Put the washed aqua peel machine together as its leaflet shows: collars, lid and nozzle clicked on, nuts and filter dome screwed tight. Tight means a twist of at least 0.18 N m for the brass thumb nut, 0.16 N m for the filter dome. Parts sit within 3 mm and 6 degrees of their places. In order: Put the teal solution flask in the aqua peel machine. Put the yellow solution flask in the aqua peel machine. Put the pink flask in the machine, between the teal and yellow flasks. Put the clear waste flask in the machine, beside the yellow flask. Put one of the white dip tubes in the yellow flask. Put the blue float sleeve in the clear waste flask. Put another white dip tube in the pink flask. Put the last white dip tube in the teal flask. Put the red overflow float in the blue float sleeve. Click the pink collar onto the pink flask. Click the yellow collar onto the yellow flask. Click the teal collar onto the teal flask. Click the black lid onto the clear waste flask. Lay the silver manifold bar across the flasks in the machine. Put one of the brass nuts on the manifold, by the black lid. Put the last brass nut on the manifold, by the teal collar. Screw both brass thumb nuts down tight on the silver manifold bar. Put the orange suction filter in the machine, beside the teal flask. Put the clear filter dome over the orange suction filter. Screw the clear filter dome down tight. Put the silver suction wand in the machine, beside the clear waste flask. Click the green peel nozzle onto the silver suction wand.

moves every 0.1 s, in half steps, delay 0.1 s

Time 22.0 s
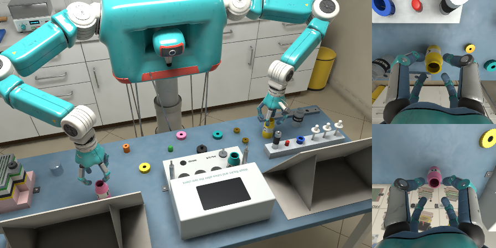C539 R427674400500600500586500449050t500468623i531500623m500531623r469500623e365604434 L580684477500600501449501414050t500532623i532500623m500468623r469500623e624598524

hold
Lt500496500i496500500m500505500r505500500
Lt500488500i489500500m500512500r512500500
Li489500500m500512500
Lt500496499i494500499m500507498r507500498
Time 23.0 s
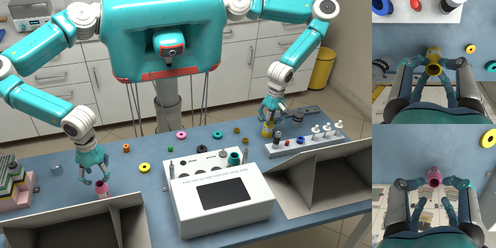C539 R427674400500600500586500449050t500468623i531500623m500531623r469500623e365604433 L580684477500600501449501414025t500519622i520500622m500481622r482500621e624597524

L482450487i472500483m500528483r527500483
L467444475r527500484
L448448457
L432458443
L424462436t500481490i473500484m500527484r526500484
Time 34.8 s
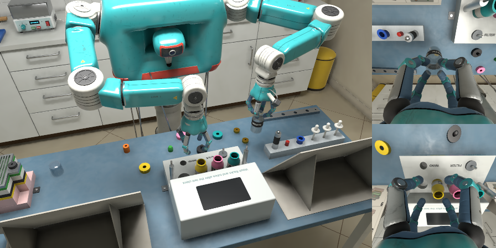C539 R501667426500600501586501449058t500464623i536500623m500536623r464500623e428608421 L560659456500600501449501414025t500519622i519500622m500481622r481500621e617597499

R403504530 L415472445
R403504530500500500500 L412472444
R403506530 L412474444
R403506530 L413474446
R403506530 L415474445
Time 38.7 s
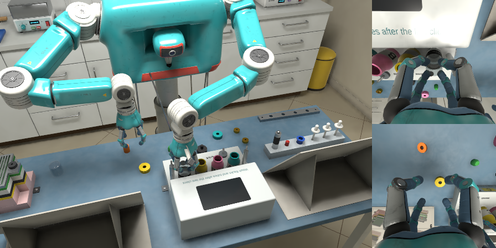C539 R450674440500600501586501449058t500464623i536500623m500536623r464500623e379609427 L495678412499600499449499414025t500519622i519500622m500481622r481500621e553611455

Lt500501500i501500500m500499500r499500500
Lt500502500i502500500m500498500r498500500
Lt500503499i503500499m500497499r497500499
Lt500506500i506500500m500494500r495500500
Lm500494501r494500501
Lt500504501i505500501m500495501
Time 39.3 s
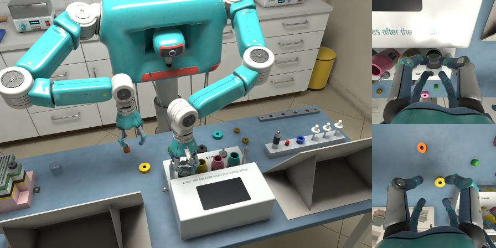C539 R450674440500600501586501449058t500464623i536500623m500536623r464500623e379609426 L495678412499600499449499414032t500523622i523500622m500478622r478500622e553611455

L499488503r497500501
L499472503
L500448500m500499500r499500500
L500426500r499500500
L507420505t500496500i496500500m500505500r505500500
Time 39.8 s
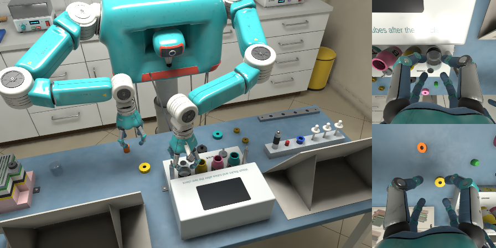C539 R450674440500600501586501449058t500464623i536500623m500536623r464500623e379609427 L495672412499600499449499414043t500528623i528500623m500472623r472500623e554608454

L519430510m500505500r505500500
L538450516t500496500i495500500m500505500r505500500
L559472526t500500501i499500500m500501500r501500500
L577488532502500499500t500492497i487500495m500513495r513500495
L594498537t500498500i498500500m500502500r502500500
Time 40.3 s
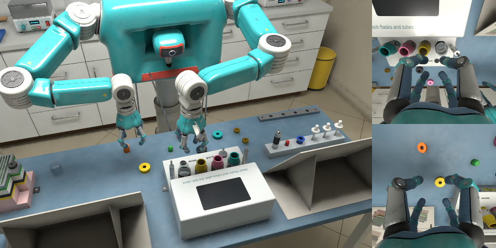C539 R450674440500600501586501449058t500464623i536500623m500536623r464500623e379609427 L503657416500600498449498414034t500524623i524500623m500477623r477500623e565600455

L600502540t500491496i488500495m500512495r512500495
L601504542t500502501i503500502m500497502r497500502
L600502540i504500502m500495502r495500502
L599502539m500493503r493500503
L600502540
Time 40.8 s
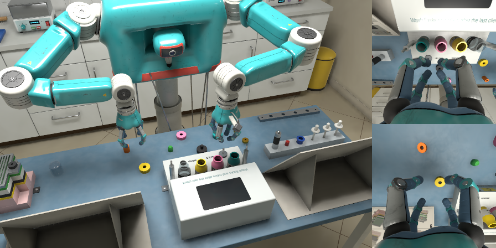C539 R450674440500600501586501449058t500464623i536500623m500536623r464500623e379609427 L531657426500600499449499414025t500520622i518500622m500482622r482500622e591600466

L600502540
L600504540
L600508540503500501500
L600510540
L600512540
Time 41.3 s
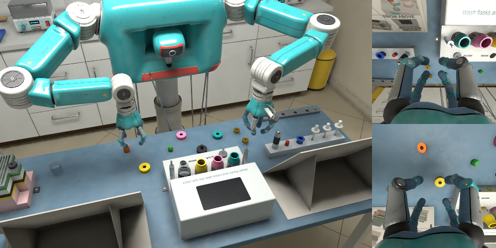C539 R450674440500600501586501449058t500464623i536500623m500536623r464500623e379609427 L556659436500600499449499414030t500522623i521500623m500478623r479500623e610597487

L600514540
L597514540
L599514539
L600514540
L600514540
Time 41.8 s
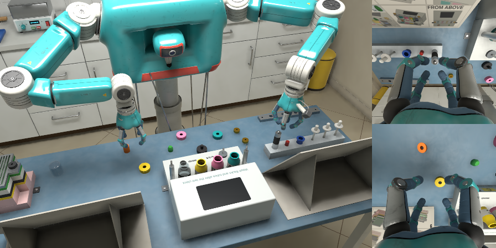C539 R450674440500600501586501449058t500464623i536500623m500536623r464500623e379609427 L586664448499600500449500414030t500522623i521500623m500478623r479500623e621592508

L600512540
L595514539
L591516536
L572518530
L547522521
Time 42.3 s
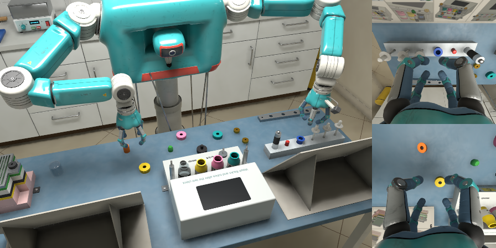C539 R450674440500600501586501449058t500464623i536500623m500536623r464500623e379609427 L613668458499600500449500414030t500522623i521500623m500478623r479500623e624587524

L523518510
hold
hold
L498498501
hold
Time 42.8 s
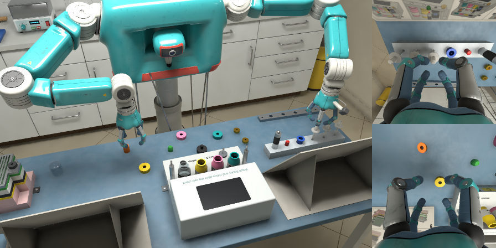C539 R450674440500600501586501449058t500464623i536500623m500536623r464500623e379609427 L620672461499600500449500414030t500522623i521500623m500478623r479500623e624588526

R501498502 L499508503
L497524504
L497534504
L499532503
L501522502
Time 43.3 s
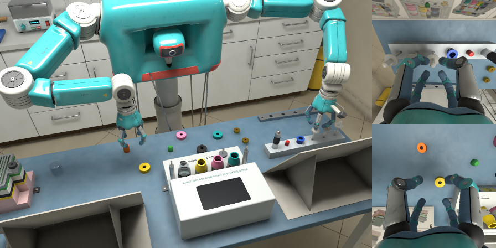C539 R450674440500600501586501449058t500464623i536500623m500536623r464500623e379609426 L619677461499600500449500414030t500522623i521500623m500478623r479500623e624590525

hold
hold
Lt500497500i496500500m500504500r504500500
Lt500489500i489500500m500512500r512500500
Li489500500r511500500
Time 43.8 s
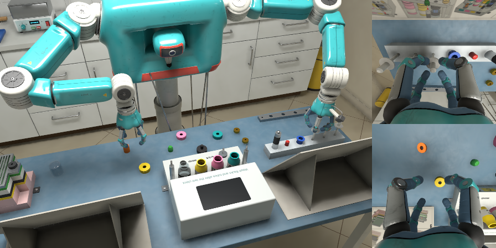C539 R450674440500600501586501449058t500464623i536500623m500536623r464500623e379609426 L619680461499600500449500414027t500520623i520500623m500480623r480500623e624592524

Lt500497499i494500498m500507497r507500497
Lt500487493i479500488m500522487r522500487
Lt500497499i495500498m500506498r505500498
Lt500487494i480500489m500519489r520500489
Lt500477484i467500473m500532473r533500473
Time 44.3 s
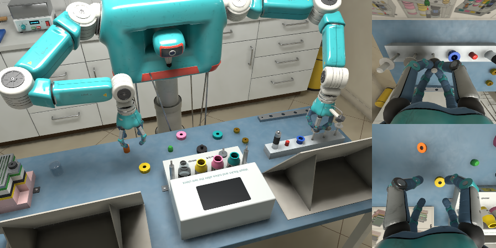C539 R450674440500600501586501449058t500464623i536500623m500536623r464500623e379609426 L619680461499600500449500414008t500511622i511500622m500490622r490500622e624592524

L499496503t500472477i462500462m500537462r538500462
L499480503t500475480i465500467m500535467r535500466
L500460500t500477482i467500470m500533470r533500470
L500444500t500477483i467500471m500532471r533500471
L498436501t500478483
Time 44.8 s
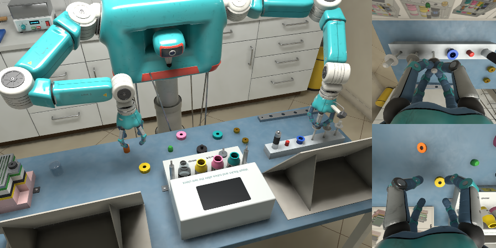C539 R450674440500600501586501449058t500464623i536500623m500536623r464500623e379609426 L619675461499600500449500414005t500510621i509500622m500492622r491500622e624590525

L489430497
L478430493
L457436482
L435446475
L417454466e497498459
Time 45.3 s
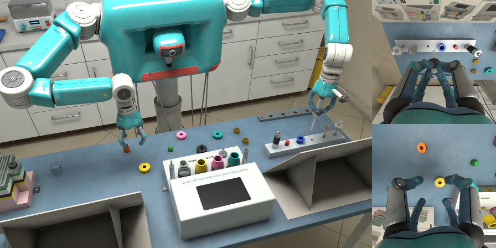C539 R450674440500600501586501449058t500464623i536500623m500536623r464500623e379609426 L612657458500600500449500414005t500510621i509500622m500492621r491500622e624583527

L408458462
L403460460
L402462463
L401468461
L400476460
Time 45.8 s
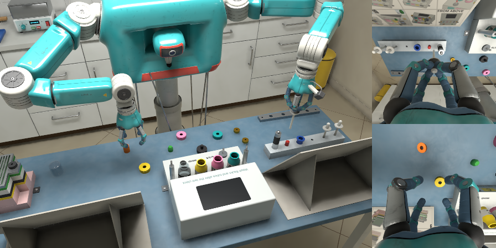C539 R450674440500600501586501449058t500464623i536500623m500536623r464500623e379609426 L589647449500600500449500414005t500510621i509500622m500492621r491500622e622584512

L398484460
L397488461
L397492461
L397492459e442510411
L397492459e434504412
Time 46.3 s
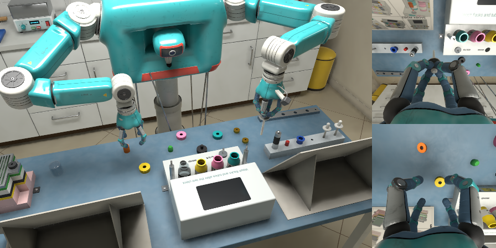C539 R450674440500600501586501448058t500464623i536500623m500536623r464500623e379609426 L558644436500600501449500414005t500510621i509500622m500492621r491500622e612590488

L398494460
L398500460m500533471r533500470
L398502460500500500500
L398506460
L398506460
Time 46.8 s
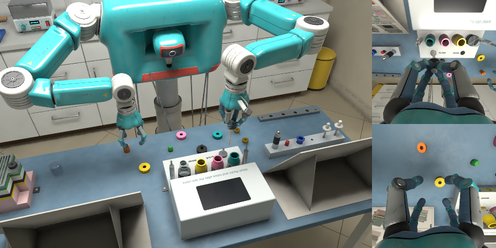C539 R450674440500600501586501449058t500464623i536500623m500536623r464500623e379610426 L530644424500600501449501414005t500510621i509500622m500492622r491500622e592592466

L407508465
L419512470
L445520481
L472524490
L490516498
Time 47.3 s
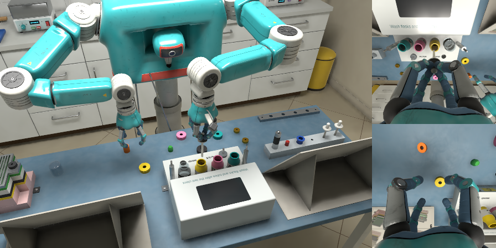C539 R450674440500600501586501449058t500464623i536500623m500536623r464500623e379610426 L509648416500600501449501414005t500510621i509500622m500492622r491500622e570594455

hold
hold
hold
hold
L503506501498500501500
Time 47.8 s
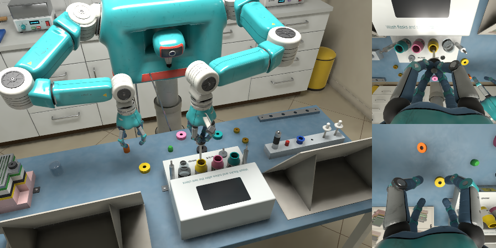C539 R450674440500600501586501449058t500464623i536500623m500536623r464500623e379610426 L509650416500600501449500414005t500510621i509500622m500492622r491500622e569595455

L505514502
L505516502
L503516501
L501522502
L499530503
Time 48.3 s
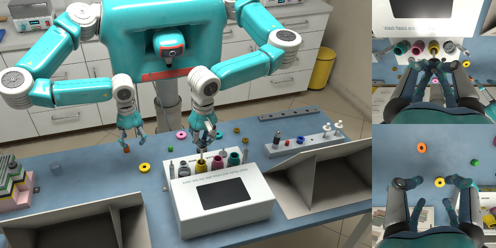C539 R450674440500600501586501449058t500464623i536500623m500536623r464500623e379610426 L510654416499600500449500414005t500510621i509500622m500492622r491500622e570597456

L499538503
L499546503
L499550503
L500550500
L501540502
